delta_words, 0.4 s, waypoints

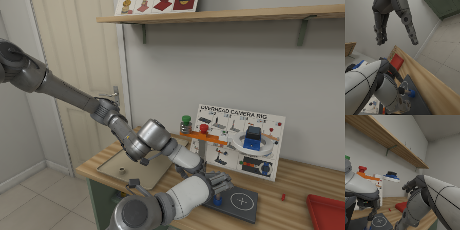R 91 399 417, 49 66 57, 76 -64 10, 104, tips 9 -10 133, 25 112 135, 6 113 135, -11 113 131. L 77 477 538, 31 92 22, -82 14 55, 34, tips 13 -16 134, 16 -85 135, 7 -47 80, -11 -43 71. Base. Camera 624, 0 38 92, 100 1 0

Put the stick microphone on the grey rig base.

R right 0t500500500i500500500m500500500r500500500 L left 46 up 5 away 7 tipaway 2 ccw 1 tipleft 1 open 7t499505500i500493500m500500500r500500500 B500500500
